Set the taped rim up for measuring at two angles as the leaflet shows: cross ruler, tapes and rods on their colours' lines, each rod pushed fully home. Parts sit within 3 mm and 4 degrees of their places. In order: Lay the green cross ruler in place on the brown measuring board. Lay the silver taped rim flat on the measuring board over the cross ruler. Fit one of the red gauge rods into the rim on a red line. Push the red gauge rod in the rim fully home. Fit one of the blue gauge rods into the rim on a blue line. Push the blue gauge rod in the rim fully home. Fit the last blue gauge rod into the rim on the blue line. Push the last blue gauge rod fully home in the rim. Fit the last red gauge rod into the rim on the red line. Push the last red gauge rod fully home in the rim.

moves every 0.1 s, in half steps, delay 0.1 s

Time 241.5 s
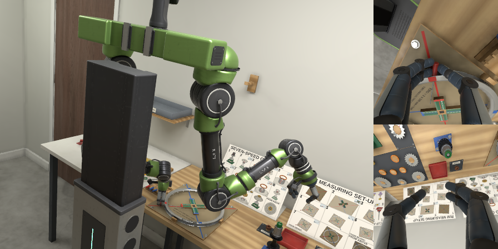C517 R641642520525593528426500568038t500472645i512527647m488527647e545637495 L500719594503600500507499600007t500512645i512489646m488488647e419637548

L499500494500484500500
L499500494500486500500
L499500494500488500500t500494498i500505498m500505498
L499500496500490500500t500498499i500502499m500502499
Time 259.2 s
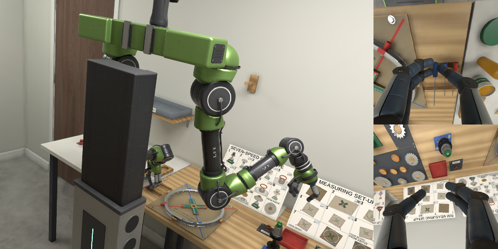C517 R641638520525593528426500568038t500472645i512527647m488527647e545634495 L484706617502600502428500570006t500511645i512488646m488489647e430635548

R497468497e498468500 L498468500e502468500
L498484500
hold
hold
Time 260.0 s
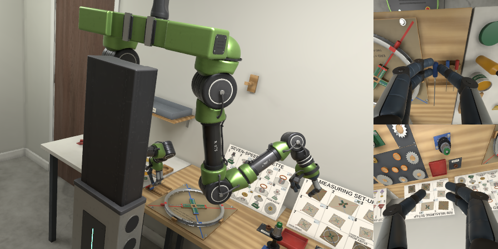C517 R641634520525593528426500568038t500472645i512527647m488527647e545630495 L489703610503600502425501566006t500511645i512488646m488489647e429631549

L571506395495478495500
L579508384492476492500
L583508377489474487500
L583510375485474484500
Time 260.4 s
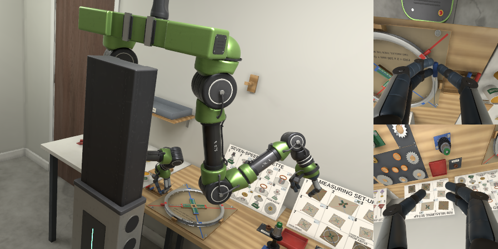C517 R641634520525593528426500568038t500472645i512527647m488527647e545630495 L500704592507600500417505556006t500511645i512488646m488489647e432632553

L581508375484474480500
L581510375483474476500
L581508375486474479500
L584508373489474485500
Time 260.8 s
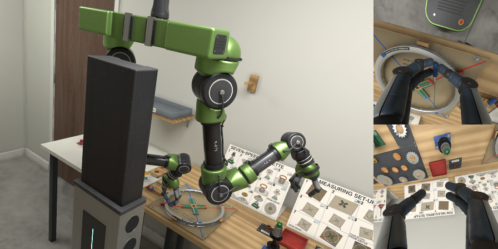C517 R641634520525593528426500568038t500472645i512527647m488527647e545630495 L517706568520598494411521540006t500511645i512488646m488489647e436632554

L584508373492474492500
L586508374493474494500
L586508374495474495500
L584508373495474497500
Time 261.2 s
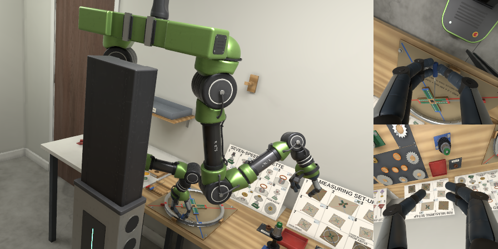C517 R641635520525593528426500568038t500472645i512527647m488527647e545630495 L529708549524597495407524527006t500511645i512488646m488489647e448631554

L580508379497476503500
L574506389497478514500
L561504409500482520500
L546502432500486520500
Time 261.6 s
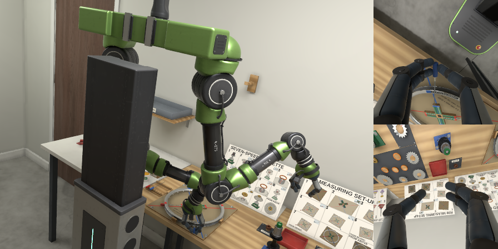C517 R641634520525593528426500568038t500472645i512527647m488527647e545630495 L542709530519598498403519514006t500511645i512488646m488489647e468626547

L525500461499492514500
hold
L501498496500498502500
hold
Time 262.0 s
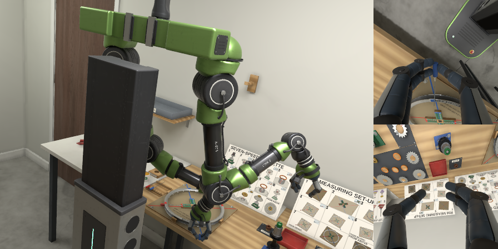C517 R641634520525593528426500568038t500472645i512527647m488527647e545630495 L546709525512599499401512510006t500511645i512488646m488489647e477622544

hold
hold
hold
Lt500493498m500508497
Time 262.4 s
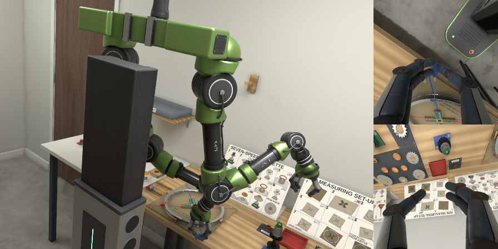C517 R641635520525593528426500568038t500472645i512527647m488527647e545630495 L546709525512599499401512510006t500511645i512488646m488489647e478622544

hold
hold
hold
hold
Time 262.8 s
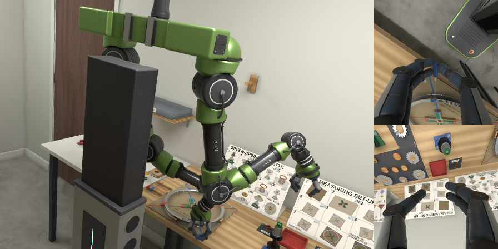C517 R641634520525593528426500568038t500472645i512527647m488527647e545630495 L546709525512599499401512510006t500512646i512488646m488489646e478622544

hold
L498508502498502500500
L499518504498504500500
L499528506498506500500
L501534506498508500500
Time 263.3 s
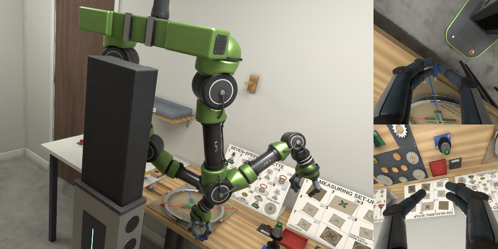C517 R641635520525593528426500568038t500472645i512527647m488527647e545630495 L546712525512599497401512512006t500512646i512488646m488489646e479622544

L501534506
L498528508498504500500
L498516508
L497508512500502500500
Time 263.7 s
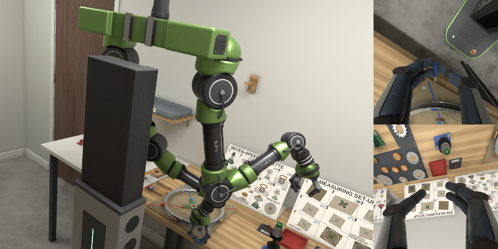C517 R641635520525593528426500568038t500472645i512527647m488527647e545630495 L546717526512599496402512515006t500512646i512488646m488489646e482620544

L499504514
L500500516
L498500516
L499498512
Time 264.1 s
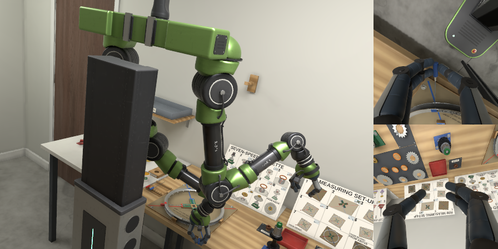C517 R641634520525593528426500568038t500472645i512527647m488527647e545630495 L547718529512599496402512515006t500512646i512488646m488489646e483620545

hold
L497498503
hold
hold
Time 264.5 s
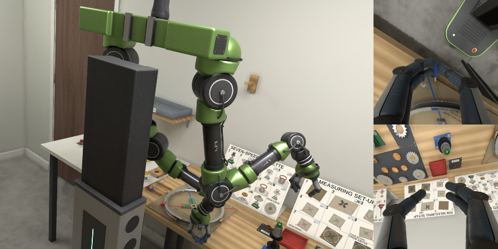C517 R641635520525593528426500568038t500472645i512527647m488527647e545630495 L547718530512599496402512515006t500512646i512488646m488489646e482620545

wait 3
L498500500
L498500502t500491496i500506498m500507497
L499500504
L499498506
L498498508
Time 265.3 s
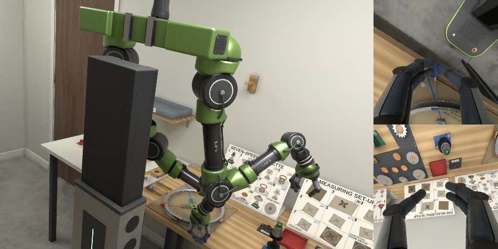C517 R641635520525593528426500568038t500472645i512527647m488527647e545630495 L547718530512599496402512515006t500511645i512488646m488489646e483620545

L498498510
L498500510
L498498508
L499498506
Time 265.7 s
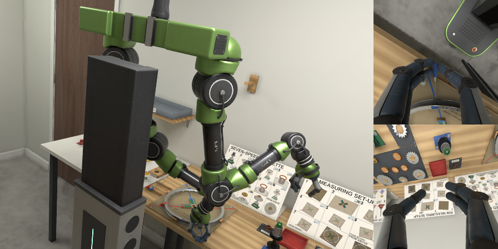C517 R641634520525593528426500568038t500472645i512527647m488527647e545630495 L547718532512599496402512515006t500511645i512488646m488489646e483620546

L499498506
hold
hold
hold
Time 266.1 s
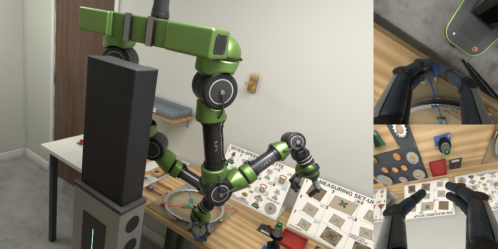C517 R641634520525593528426500568038t500472645i512527647m488527647e545630495 L547718533512599496402512515006t500511645i512488646m488489646e483620546

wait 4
L497498503
L498498510
L496498520498502500500
L496496528496504499500
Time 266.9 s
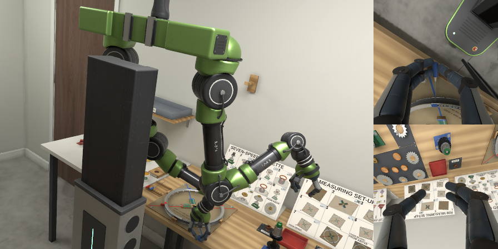C517 R641635520525593528426500568038t500472645i512527647m488527647e545630495 L547718534512599496402512515006t500511645i512488646m488489646e482620547

L496496538496506499500
L496496544498508500500
L495500548500508500500
L496502546502508498500
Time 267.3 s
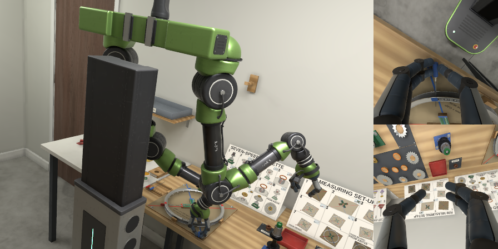C517 R641634520525593528426500568038t500472645i512527647m488527647e545630495 L547718541512599493403513519006t500511645i512488646m488489646e481621550

L496502544506508499500
L497502540508508500500
L498502536510510500500
L497502530509510498500
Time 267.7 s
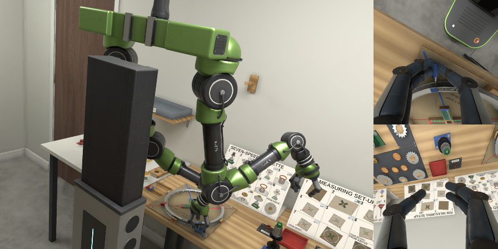C517 R641634520525593528426500568038t500472645i512527647m488527647e545630495 L547718550511599497404512525006t500511645i512488646m488489646e480621552

L498502520509510498500
L497502514
L496500507504504499500
hold
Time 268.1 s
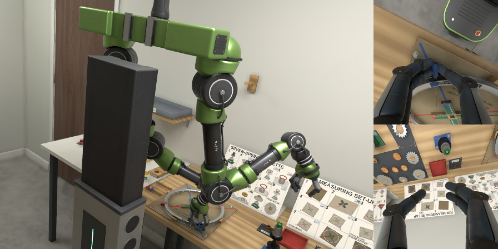C517 R641634520525593528426500568038t500472645i512527647m488527647e545630495 L547719552512599500405512529005t500511645i512487646m488489646e480622552

hold
L498500500t500493497i500507497
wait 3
L498500502500502500500
L499502504
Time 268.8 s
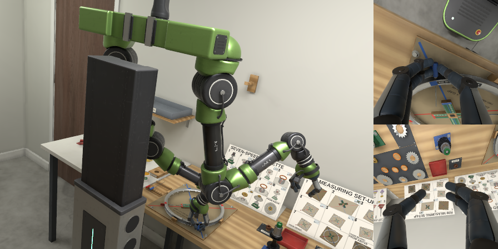C517 R641634520525593528426500568038t500472645i512527647m488527647e545630495 L547719552512599500405512530005t500511645i512487646m488489646e480622552

L498502508500504500500
L498502510498504500500
L497502512
L497502512500504500500
